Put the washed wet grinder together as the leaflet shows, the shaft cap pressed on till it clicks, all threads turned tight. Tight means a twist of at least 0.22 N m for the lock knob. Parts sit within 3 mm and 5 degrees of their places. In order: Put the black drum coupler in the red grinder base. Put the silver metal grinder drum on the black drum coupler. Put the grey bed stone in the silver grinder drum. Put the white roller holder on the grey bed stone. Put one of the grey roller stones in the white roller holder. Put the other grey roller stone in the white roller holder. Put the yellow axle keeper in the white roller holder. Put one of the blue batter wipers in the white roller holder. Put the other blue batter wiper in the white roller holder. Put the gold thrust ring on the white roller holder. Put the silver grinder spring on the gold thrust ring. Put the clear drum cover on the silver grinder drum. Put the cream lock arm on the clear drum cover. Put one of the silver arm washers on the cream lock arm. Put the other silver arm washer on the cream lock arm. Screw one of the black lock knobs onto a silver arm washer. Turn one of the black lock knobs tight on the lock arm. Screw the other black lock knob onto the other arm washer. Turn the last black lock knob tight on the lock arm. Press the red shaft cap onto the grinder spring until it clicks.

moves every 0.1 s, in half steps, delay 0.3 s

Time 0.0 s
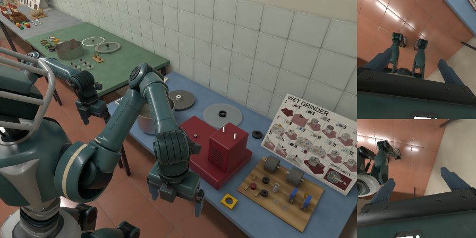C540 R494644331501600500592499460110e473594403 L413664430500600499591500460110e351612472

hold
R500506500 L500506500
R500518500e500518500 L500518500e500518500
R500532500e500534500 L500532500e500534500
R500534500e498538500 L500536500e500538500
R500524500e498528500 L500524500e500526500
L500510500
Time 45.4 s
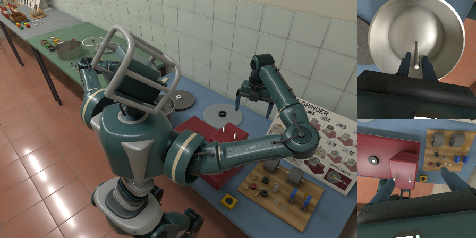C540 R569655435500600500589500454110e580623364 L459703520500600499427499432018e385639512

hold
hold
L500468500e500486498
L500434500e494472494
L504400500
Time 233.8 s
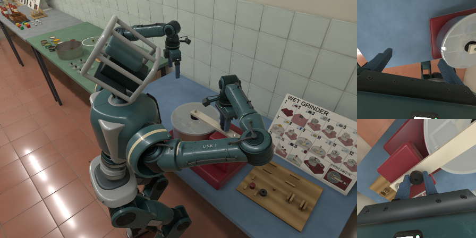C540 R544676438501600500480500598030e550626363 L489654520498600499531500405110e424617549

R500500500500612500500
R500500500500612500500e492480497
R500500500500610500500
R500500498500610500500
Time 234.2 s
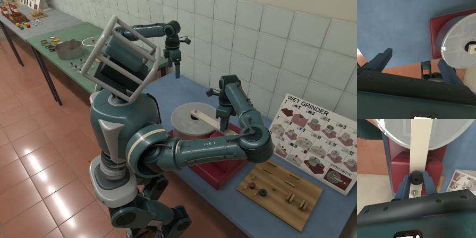C540 R544676438500600500566500575030e549623363 L489654520498600499531500405110e424617549

R500500498502612500500e490480497
R500500498500612500500
R500500498500612500500
R500500498500612500500e490480499
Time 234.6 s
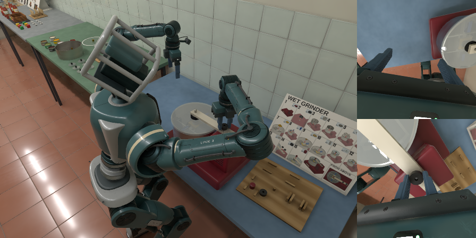C540 R544676438500600500600500503030e547618363 L489654521498600499531500405110e424617549

R500500498500612500500
R500500498500610500500
R500500498500612500500e488476501
R500500498500612500500
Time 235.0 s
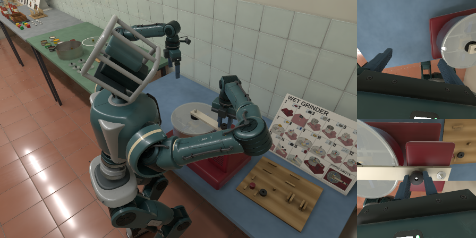C540 R543676438500600501577500436030e546615363 L489654521498600499531500405110e424617549

R498500498502612500500e484474501
R498500498502612500500
R498500498502610500500e484474503
R498500498502610500500
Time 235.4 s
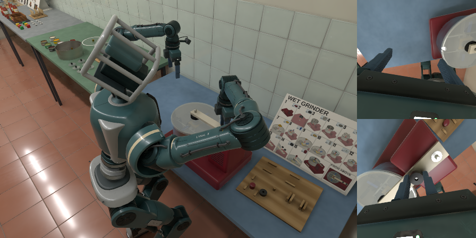C540 R543676438500600501505501400030e543611363 L489654521498600499531500405110e424617549

R498500500502612500500e481472507
R498500500500604500500
R498500500500566500500
hold
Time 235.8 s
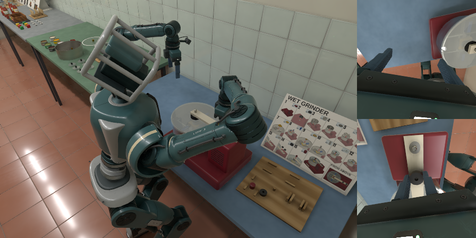C540 R544676438501600501430501428030e540605364 L489654521498600499531500405110e424617549

R498500500500504500500
hold
hold
R498500500500498500511
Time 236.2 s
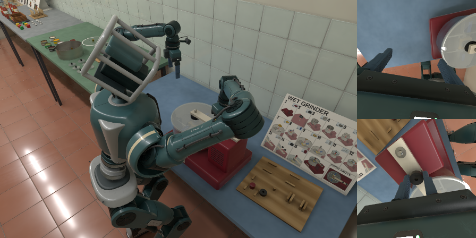C540 R544676438501600501408501461030e538602365 L489654520498600499531500405110e424617549

hold
hold
hold
R500500500500492500500
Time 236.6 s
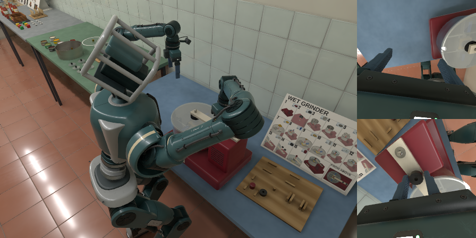C540 R543676438501600501408501461041e538602365 L489654520498600499531500405110e424617549

R500500498500454500500e506508494
R500500498500414500500
R500500500500394500500
R500500500500390500500e517528493
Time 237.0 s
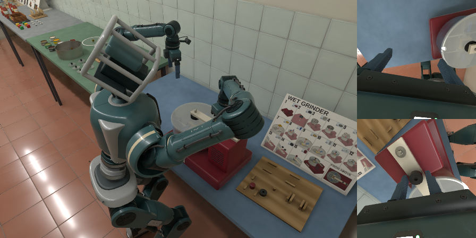C540 R543676438501600501411501455041e538602365 L489654520498600499531500405110e424617549

R502500500500388500500
R502500498500388500500e512524495
R502502498500388500500
R500500500500388500500
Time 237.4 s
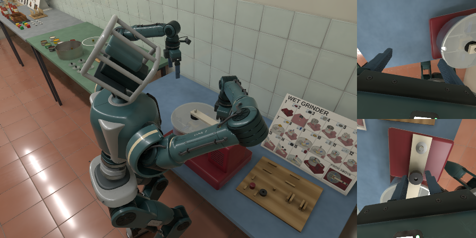C540 R543676438500600501467501405041e541607364 L489654520498600499531500405110e424617549

R500500500500390498500e512522499
R500500500500390498500
R500500500500388500500e508518501
R502500500498388500500
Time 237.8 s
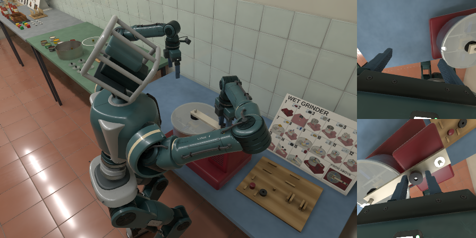C540 R544676438500600501547501412041e544613362 L489654520498600499531500405110e424617549

R502500500500390500500
R500500500500390500500e508516501
R500500500500388500500
R500500502500388498500
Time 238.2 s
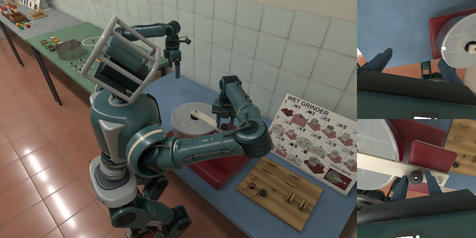C540 R544676438500600500597500475041e546617362 L489654521498600499531500405110e424617549

R500502502500390498500e508518503
R500500502500390500500
R500500500498388500500e506512502
R500500500500388500500
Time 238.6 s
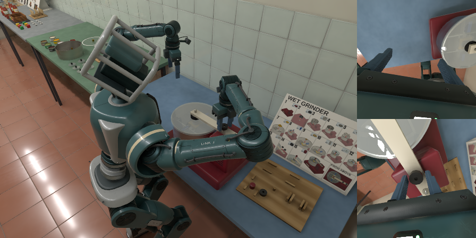C540 R544676438500600500584500554041e548621363 L489654521498600499531500405110e424617549

R498500500500388500500
R498500500500390500500e504514500
R500500502500390498500
R500500502500388498500e504512500
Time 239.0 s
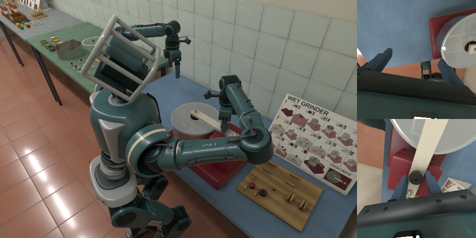C540 R544676438500600500507500600041e550626363 L489654520498600499531500405110e424617549

R500502500500388500500
R500500500500388500500
R500500500500388500500e504514500
R498500500500396500500
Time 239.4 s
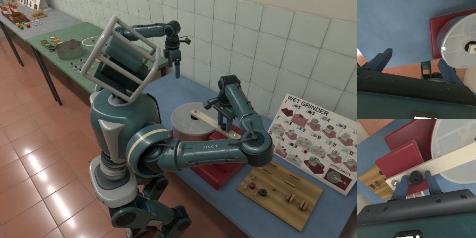C540 R543676438501600500440500580041e551628364 L489654520498600499531500405110e424617549

R500500500500436500500
R500500500500476500500
hold
R500500500500500500460
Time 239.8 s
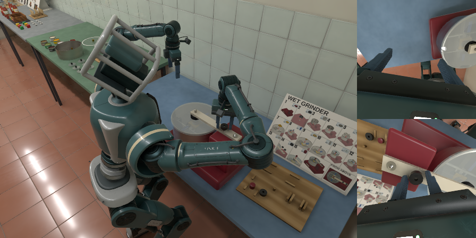C540 R543676438501600501401501516041e552631364 L489654520498600499531500405110e424617549

hold
hold
hold
R498500500500508500500
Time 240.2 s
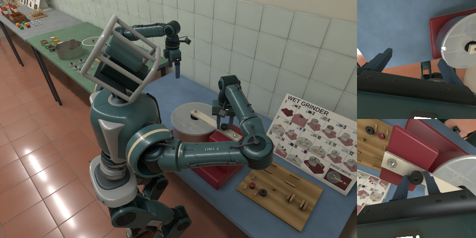C540 R543676438501600501401501511033e552632364 L489654520498600499531500405110e424617549

R498500500500546500500e496488498
R498500500500588500500
R500500500500608500500
R500500500500612500500e496484500
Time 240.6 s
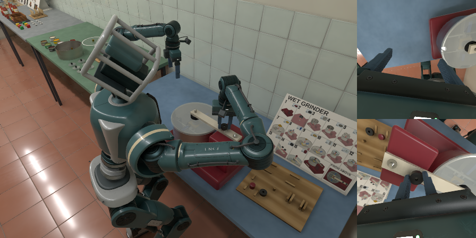C540 R543676438501600501402501518029e552632364 L489654520498600499531500405110e424617549

R500500500500612500500
R500500500500612500500e494480498
R500500500500610500500
R500500500500610500500
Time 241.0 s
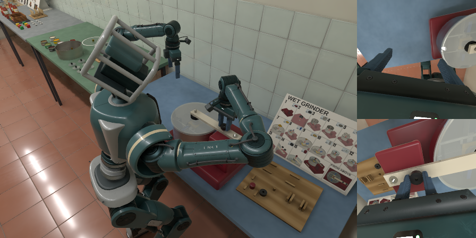C540 R544676438501600500443500582029e551629364 L489654520498600499531500405110e424617549

R500500500500612500500e494484498
R500500500502612500500
R500500500502612500500
R500500500502612500500e494484500
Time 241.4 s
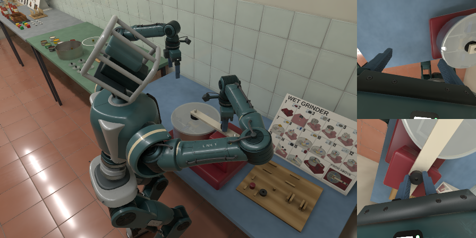C540 R544676438501600500520500598029e550625363 L489654520498600499531500405110e424617549

R500500500502612500500
R500500500502612500500e490478495
R500500500502612500500
R500500498502612500500
